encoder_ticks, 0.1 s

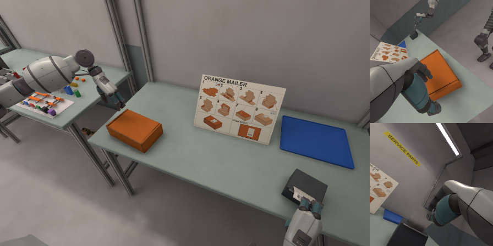R joints 99 103 -111 116 -64 -61 148, 577 -682 149, 85 -30 -42, 40 -15 91, 0, tips 22 47 152, 30 64 153, 6 63 154. L joints 104 49 -68 84 107 -84 -65, 770 262 165, 4 9 -100, 11 99 9, 80, tips 21 -8 154, 30 -108 155, 6 -108 154. Torso joints 407. Base. Camera 221 -422 772, 64 30 -71, 39 -92 -3
3176,3223,782,3366,1323,1351,3731,0,22,47,152,30,64,153,6,63,154,3236,2610,1275,3002,3265,1091,1313,80,21,-8,154,30,-108,155,6,-108,154,407,0,0,2048

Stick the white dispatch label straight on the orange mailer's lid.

3179,3254,818,3391,1334,1388,3718,0,22,56,149,30,61,152,7,59,152,3236,2609,1275,3002,3264,1090,1314,80,21,-8,154,30,-108,155,6,-108,154,407,0,0,2048
